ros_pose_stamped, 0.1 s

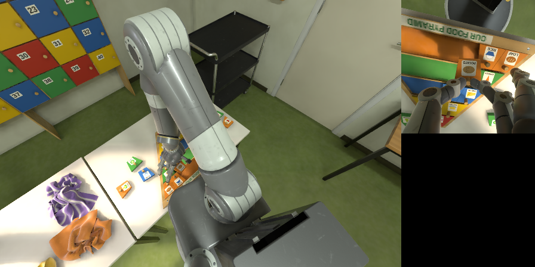R 369 86 91, 0 2 -100, -44 90 1, 6, tips 0 -16 175, 30 100 174, 0 14 177, -30 96 176. Base. Camera 1 125 945, 47 -24 -85, -45 -89 0
pose: {position: {x: 0.3689, y: 0.0858, z: 0.0905}, orientation: {x: -0.224, y: 0.975, z: 0.007, w: 0.003}}
gripper: {position: 0.0065}
thumb: {thumb_x: 0.0000, thumb_y: -0.0160, thumb_z: 0.1747}
index: {index_x: 0.0303, index_y: 0.0998, index_z: 0.1744}
middle: {middle_x: 0.0000, middle_y: 0.0137, middle_z: 0.1770}
ring: {ring_x: -0.0303, ring_y: 0.0959, ring_z: 0.1757}
base: {forward: 0.0000, left: 0.0000, turn_left: 0.000}

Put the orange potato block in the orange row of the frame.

pose: {position: {x: 0.3414, y: 0.0672, z: 0.0804}, orientation: {x: -0.160, y: 0.987, z: 0.007, w: -0.003}}
gripper: {position: 0.0000}
thumb: {thumb_x: 0.0000, thumb_y: 0.0026, thumb_z: 0.1655}
index: {index_x: 0.0303, index_y: 0.0985, index_z: 0.1751}
middle: {middle_x: 0.0000, middle_y: -0.0154, middle_z: 0.1613}
ring: {ring_x: -0.0303, ring_y: 0.0956, ring_z: 0.1759}
base: {forward: -0.0002, left: 0.0000, turn_left: 0.000}
